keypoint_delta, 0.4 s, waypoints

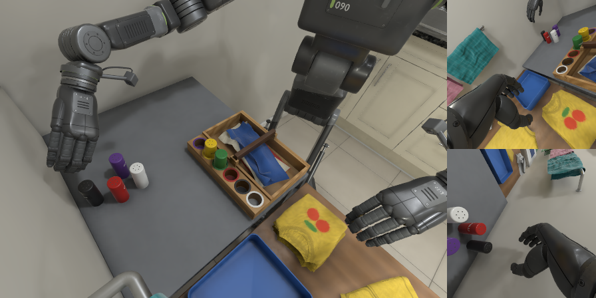R -285 407 287, -53 79 -32, 52 0 -85, 54, tips 15 12 124, 21 81 125, 4 81 126, -13 82 121, -27 83 109. L 315 415 171, -17 99 -5, 94 17 28, 55, tips 15 -12 124, 21 -82 125, 4 -82 125, -13 -83 122, -27 -85 109. Base. Camera 608, 6 78 62, 100 -8 0

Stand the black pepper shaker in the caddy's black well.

R500527500497500505502500497t500500500i500500500m500500500r500499500l500500500 L500499500504502502497500497t499500500i500500500m500500500r501501500 B500500500
